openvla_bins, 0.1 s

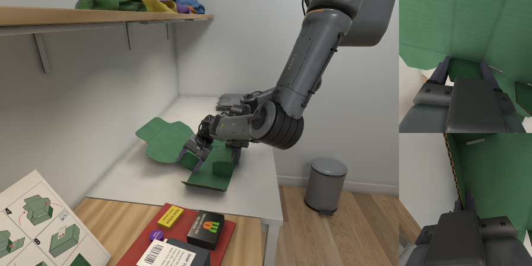R 156 122 1062, -5 97 23, -95 -12 29, 7. L -48 123 1011, -47 72 51, 83 56 -2, 70. Base. Camera 582, -3 -91 -42

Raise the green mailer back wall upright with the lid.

128 128 128 128 128 128 1 133 127 126 128 128 127 254 128 128 128
